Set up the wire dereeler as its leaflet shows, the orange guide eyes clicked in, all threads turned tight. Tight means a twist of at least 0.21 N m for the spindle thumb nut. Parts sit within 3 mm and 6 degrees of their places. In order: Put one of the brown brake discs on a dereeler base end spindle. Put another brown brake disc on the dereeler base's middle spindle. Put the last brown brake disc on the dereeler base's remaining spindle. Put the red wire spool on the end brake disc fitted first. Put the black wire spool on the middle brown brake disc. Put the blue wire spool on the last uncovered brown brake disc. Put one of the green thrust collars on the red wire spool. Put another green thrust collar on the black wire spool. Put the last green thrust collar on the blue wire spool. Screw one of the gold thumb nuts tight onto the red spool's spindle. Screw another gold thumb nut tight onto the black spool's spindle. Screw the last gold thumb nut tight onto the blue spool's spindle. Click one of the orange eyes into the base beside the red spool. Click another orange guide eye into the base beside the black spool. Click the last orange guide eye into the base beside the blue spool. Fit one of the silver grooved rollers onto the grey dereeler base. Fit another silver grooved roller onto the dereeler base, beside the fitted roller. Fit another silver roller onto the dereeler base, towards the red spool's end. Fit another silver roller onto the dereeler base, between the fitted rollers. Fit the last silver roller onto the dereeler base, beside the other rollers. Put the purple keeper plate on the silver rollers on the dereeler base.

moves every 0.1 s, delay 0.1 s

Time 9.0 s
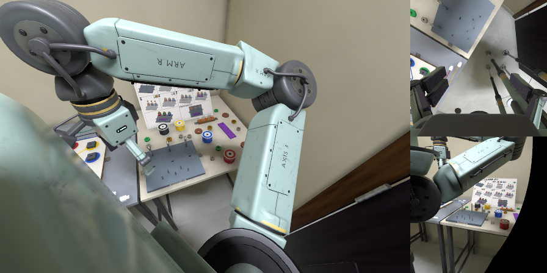C546 R457571302500600500580500440120e541537320 E537546

hold
B501500503
B504501513
B508503526
B512505538
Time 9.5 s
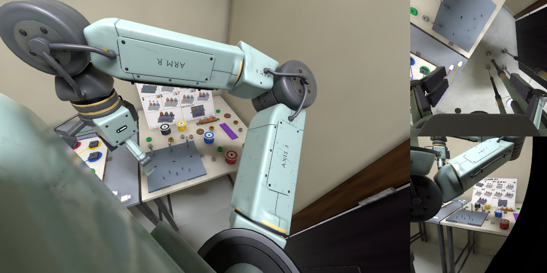C546 R457571302500600500580500440120e542537320 E537546

B515506548
B518507557
B520508565
B521509570
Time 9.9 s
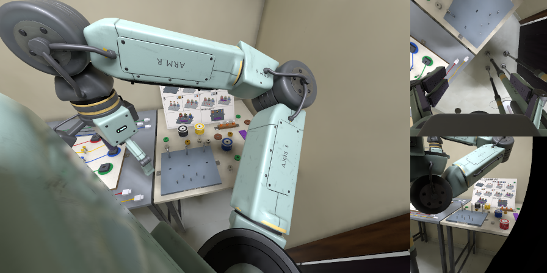C546 R457571302500600500580500440120e544537318 E537546

B522509575
B522509574
B522509572
B521509567
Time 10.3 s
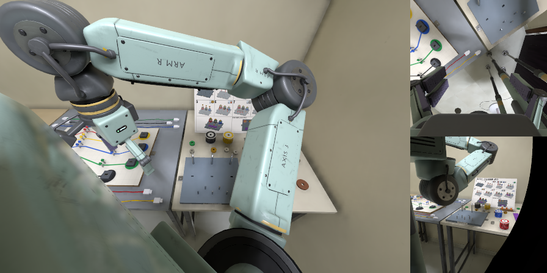C546 R457571302500600500580500440120e544537317 E537546

B519508561
B516506554
B513505544
B509504531
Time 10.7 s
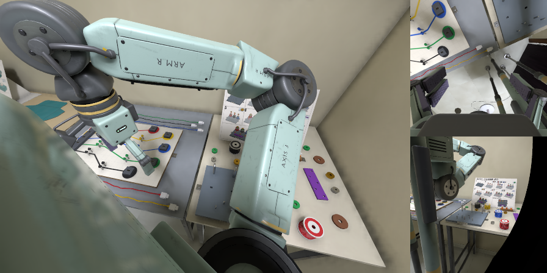C546 R457571302500600500580500440120e543537319 E537546

B506502519
hold
hold
hold
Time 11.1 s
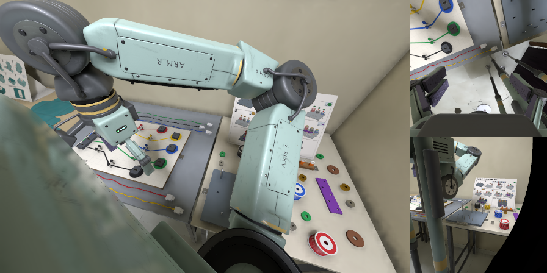C546 R457571302500600500580500440120e541537321 E537546

hold
hold
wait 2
E490502
E466506
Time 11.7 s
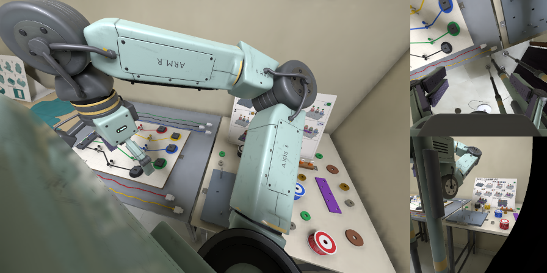C546 R457571302500600500580500441120e541537321 E537546

E433512
E401517
E379521
E373522
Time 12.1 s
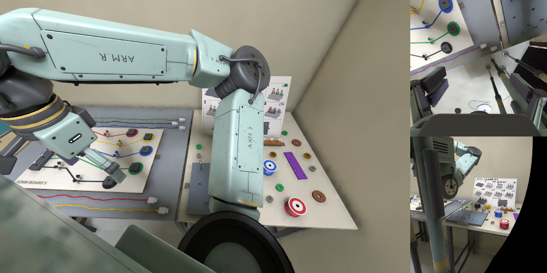C549 R439570287500600500594500466120e514536329 E520549

E385520
E413515
hold
hold
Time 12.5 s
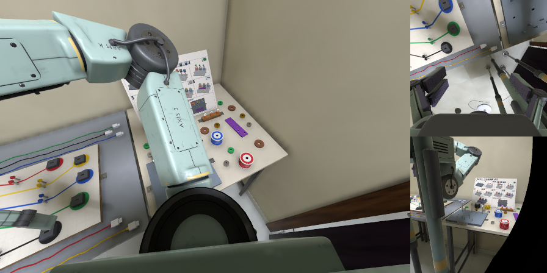C553 R421569254500600500599500512120e469535325 E493553

hold
hold
hold
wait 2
R502501512500499500500
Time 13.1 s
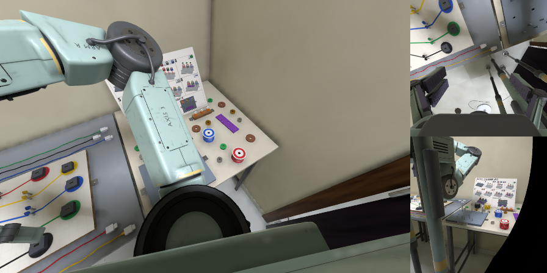C554 R420569250500600500599500517120e465535323 E490554

R504503526500498500500
R509505541500497500500
R513507552500496500500e545517522
R519507556500495500500e563506518
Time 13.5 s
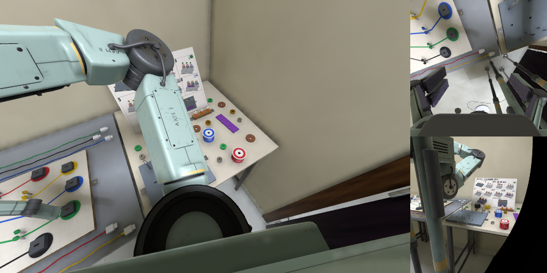C554 R422570260500600500598500520120e471540329 E490554

R525507556501495500500e571500511
R529507553501495500500e572500504
R533508551500494499500e571501498
R538508547500494499500e571502492
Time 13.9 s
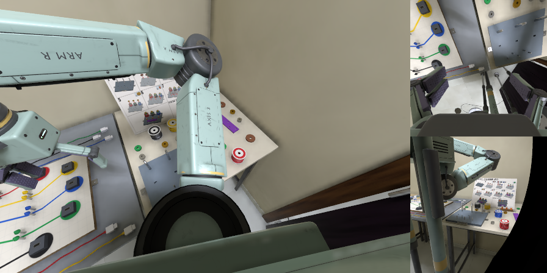C554 R431573283499600500596501527120e500543335 E490554

R542508544501495500500e572501484
R545508539501495500500e571501477
R547507535501495499500e566501472
R551508531501495499500e564502465
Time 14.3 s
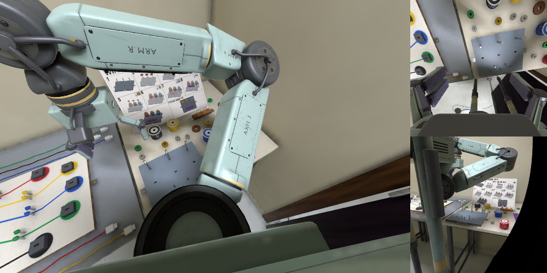C554 R449577303499600499594501535120e531544329 E490554

R553508526500495499500e561503460
R557509520500494499500e559504453
R558509515501494500500e555501444
R559510510501494500500e551500436
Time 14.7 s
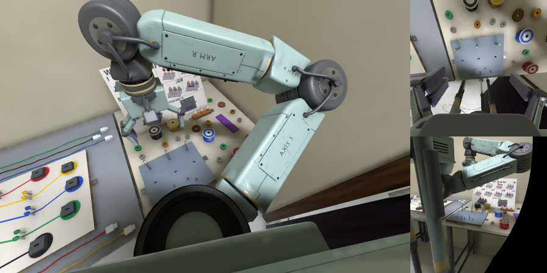C554 R472580314500600499591501542120e558546312 E490554

R557509505500495499500e542500435
R551509500500496499500e532504442
R543509497500496499500e523503449
R527509497500497499500e513503468
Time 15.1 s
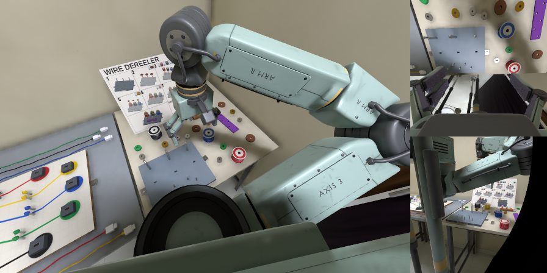C554 R496585317499600500587501549120e578548285 E490554

R513508498
R504505499
hold
hold
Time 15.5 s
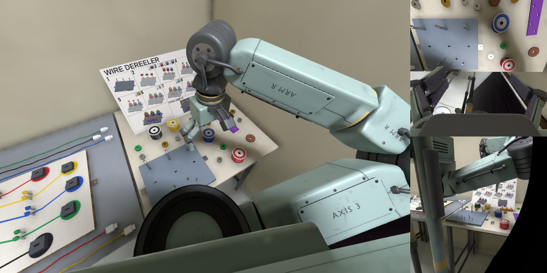C554 R504588316500600500586501552120e582550276 E490554

hold
hold
R497504510
R494510522500500500460
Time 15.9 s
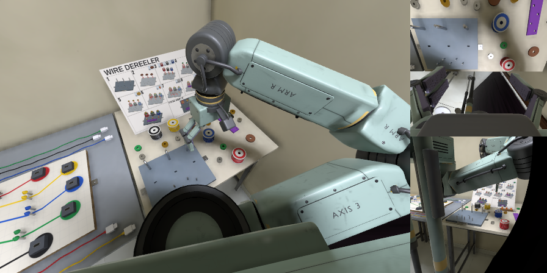C554 R504588316500600500586500551120e582550276 E490554

R491520535500500500460
R489528543500500500460e489506532
R487533546501500500460e487508534
R487535546501500500460e486512534
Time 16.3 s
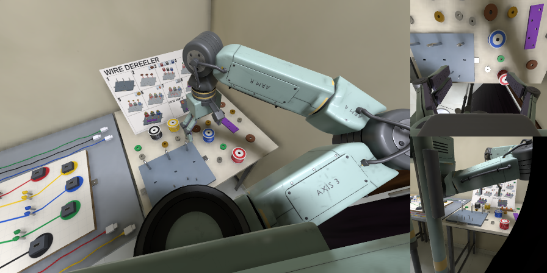C554 R500598332500600499586501551105e578552287 E490554

R487536546501500500460e485516534
R487538547501500500467e483518534
R488538545e483517530
R488539543
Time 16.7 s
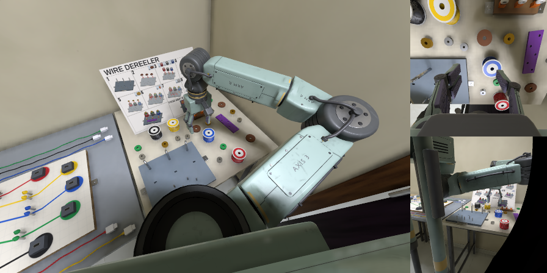C554 R494614352500600499586500551069e571558302 E490554

R490536536
R492533529
R495524517
R498515507
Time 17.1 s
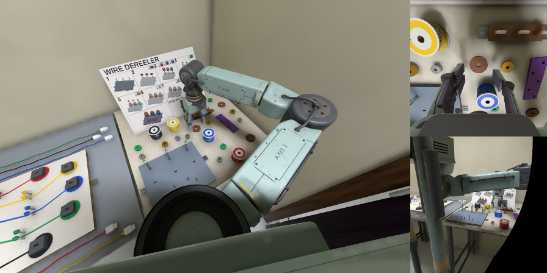C554 R490628366500600499586500551059e564565313 E490554

R500507502
hold
hold
hold
hold
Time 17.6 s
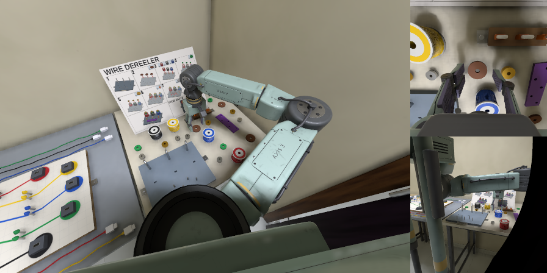C554 R490631367500600500586500551059e563567314 E490554

R499505499
R498509498
R499511498
R500509499500500500479
R500505500
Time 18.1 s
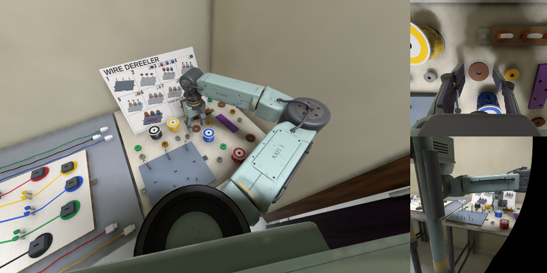C554 R490634366500600500586500551059e563569314 E490554

R500502500
hold
R500500500
hold
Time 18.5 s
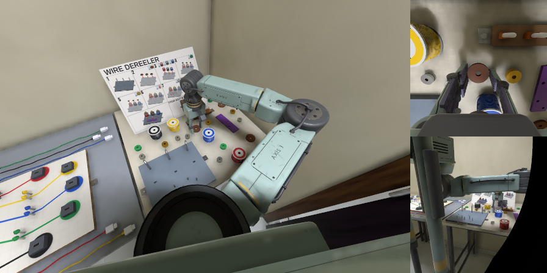C554 R490635366500600500586500551044e563569314 E490554

R500498500
R500487500500500500494
R499473498
R492460490
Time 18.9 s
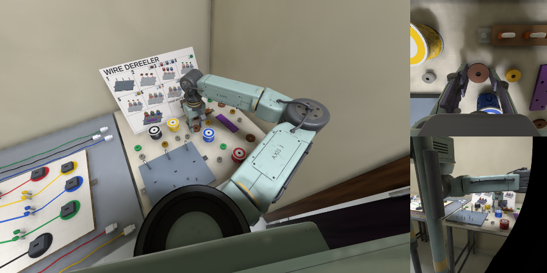C554 R490633366500600500586500551044e563568314 E490554

R483455479
R474460468
R467469460
R463477454
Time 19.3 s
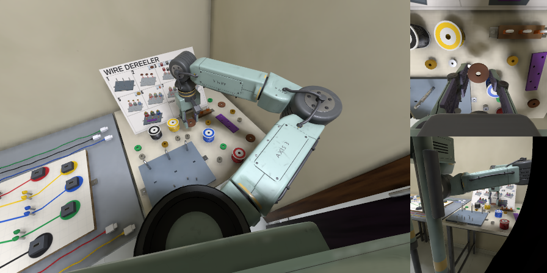C554 R483616358500600500586500551044e562559313 E490554

R461484453
R460489452
R459492450
R460497451
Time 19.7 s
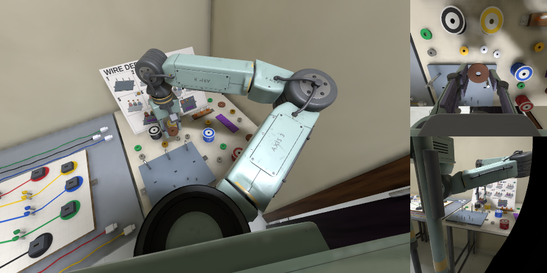C554 R467608337500600500586499551044e554551317 E490554

R460500451
R464505455
R470508462e466498518
R481511476e477510516
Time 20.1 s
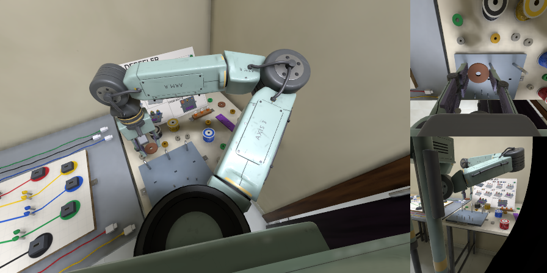C554 R450607317501600500586499551044e540545325 E490554

R491512489e488516511
R497508497e496513506
hold
hold
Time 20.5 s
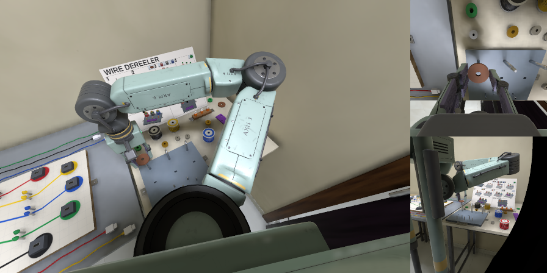C554 R445612310500600500586500551044e533550330 E490554

R500500500
hold
hold
R500502500
R500504501
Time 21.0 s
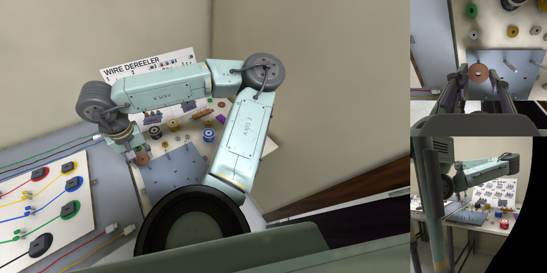C554 R445612310500600500586500551044e533550330 E490554

R500506501
R500508500
R500515499
R500522500
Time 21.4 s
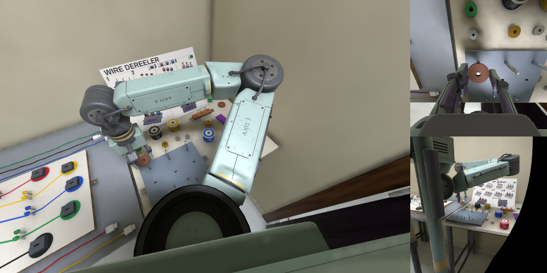C554 R445615310500600500586500551044e533551330 E490554

R500526500
R500526500
R500525500
R500524500
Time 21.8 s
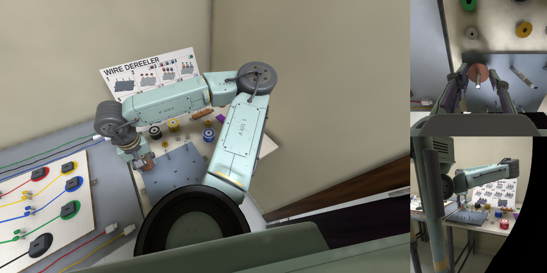C554 R445626310500600499586500551044e532556332 E490554

R500516500
R500508500501500500510
hold
hold
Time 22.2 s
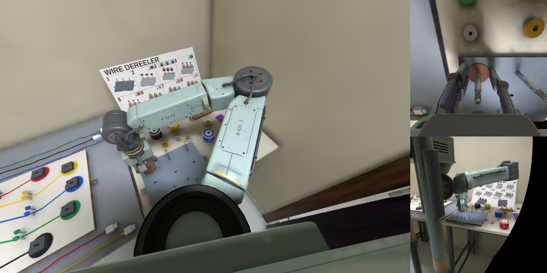C554 R445632310500600500586500551046e532559333 E490554

hold
hold
hold
R500488500
R500474500
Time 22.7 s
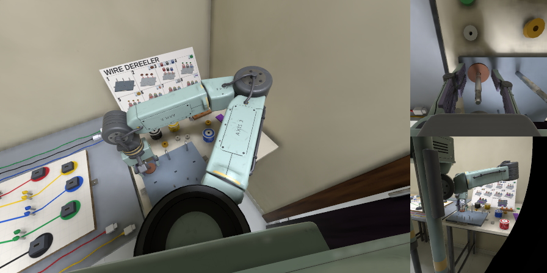C554 R445632310500600500586500551054e531559333 E490554

R501458500
R503448501500500500505
R514448506500502500500
R527456510499504500500
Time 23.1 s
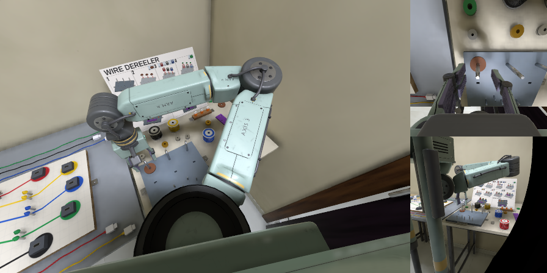C554 R446616310500600501586500551054e534552330 E490554

R542469515499506500500
R552483519500507499500
R556494521500507499500
R557501521500508499500
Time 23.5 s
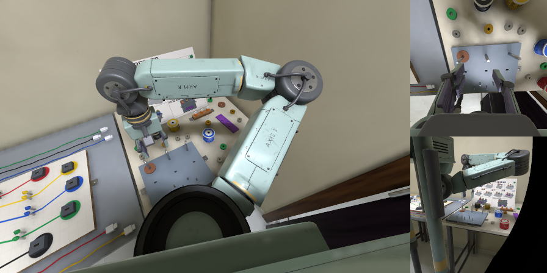C554 R462602316499600500590500545059e552551319 E490554

R558507521500508499500
R557510521500507499500e540509452
R558513521500508499500e535500447
R558514520500508499500e529505451
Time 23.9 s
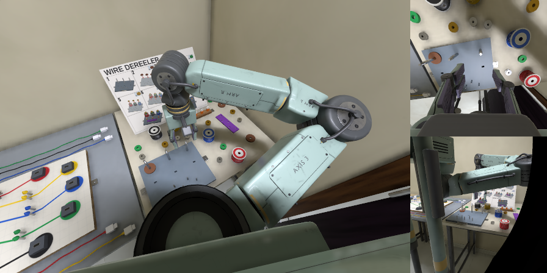C554 R486603325499600500594501535059e572558301 E490554

R556516520500507500500
R554517520500507499500
R555519520500508499500
R555520520501508499500
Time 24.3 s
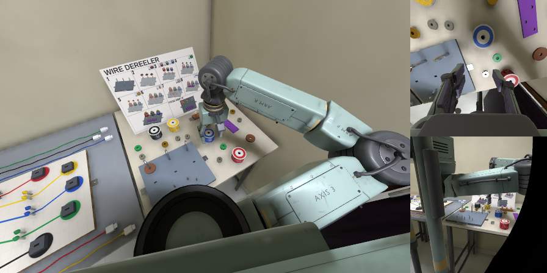C554 R510610334499600499597501524059e583564282 E490554

R555521520501507499500
R555522521500507499500
R554523521500508499500
R552524519501507499500
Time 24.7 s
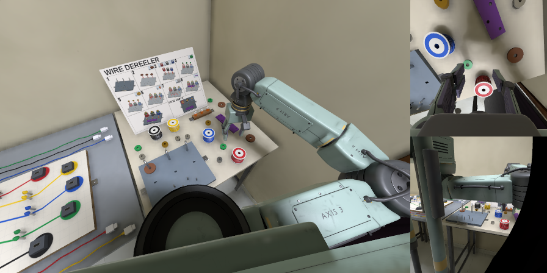C554 R534619343499600499599501513059e587571271 E490554

R546523516501506499500
R538520514500505499500
R523516510500503499500
R512512505501502500500
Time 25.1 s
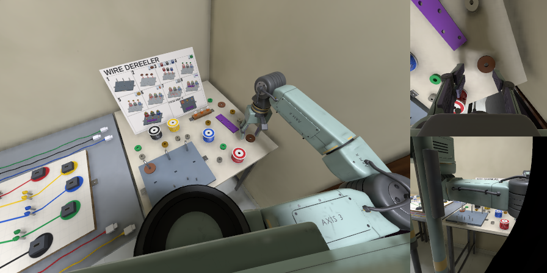C554 R553628350500600499600500504059e588576267 E490554

R504507502
hold
R500500500500500499500
R500500500
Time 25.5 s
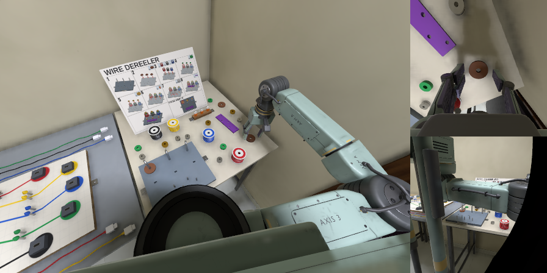C554 R557631352499600500600501502059e588577267 E490554

hold
hold
R500506500
R499512500
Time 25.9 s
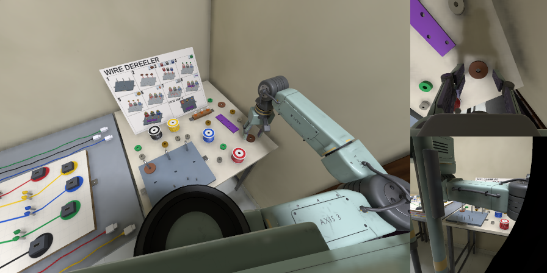C554 R557631352500600500600500502059e588577267 E490554

R499512500
R500507500500500500479
R500503499
hold
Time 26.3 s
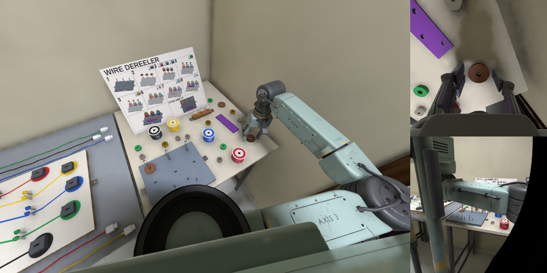C554 R557636352500600500600500502057e588579267 E490554

R500500500
hold
hold
R500498500
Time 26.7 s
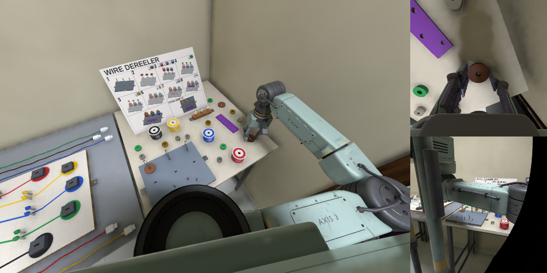C554 R556636351500600500600500502044e588579267 E490554

R500488500
R498475499
R487464496
R474459492
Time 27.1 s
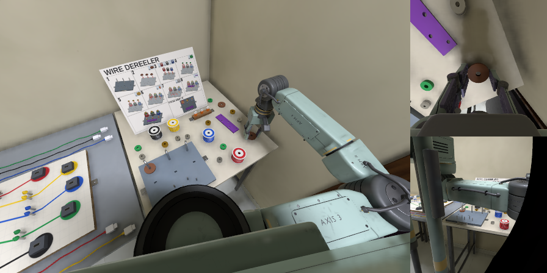C554 R556628351500600500600500502043e588577267 E490554

R460465488
R450473484
R445481482
R443486482
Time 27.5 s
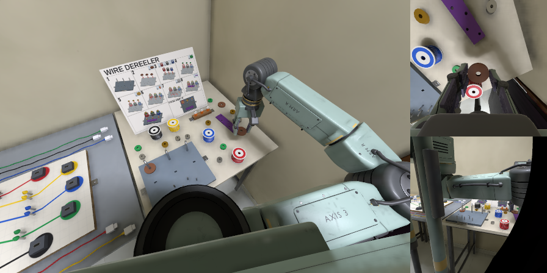C554 R537614345501600500600499502043e587568270 E490554

R441490482
R439492481
R440494481
R441496482
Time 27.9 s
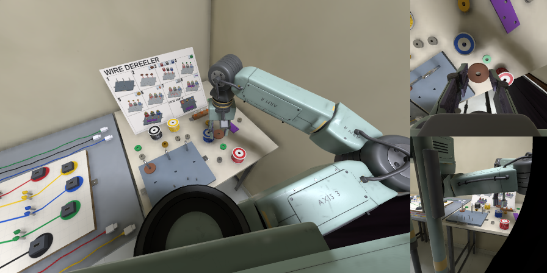C554 R512610337501600500600499502043e583562281 E490554

R441498481
R440499481
R440500481
R441501482
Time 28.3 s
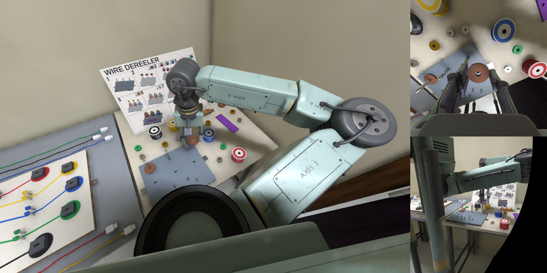C554 R487609329501600500600499502043e573556298 E490554

R446503484
R455505486
R471506491
R484507495
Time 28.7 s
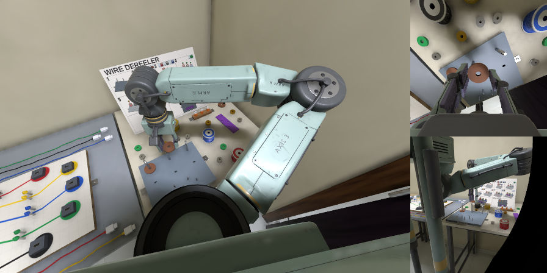C554 R466610322501600500600499502043e557550315 E490554

hold
R499502500
hold
hold
hold
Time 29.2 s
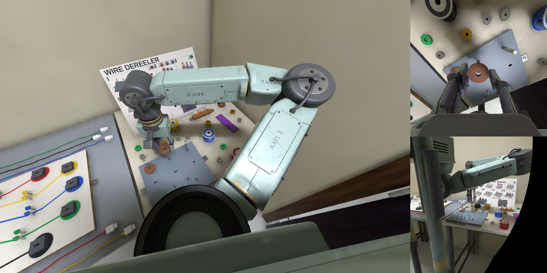C554 R463612321500600500600500502043e554550318 E490554

R500501500
R500503500
R500506500
R500508500e500500500
R500515500
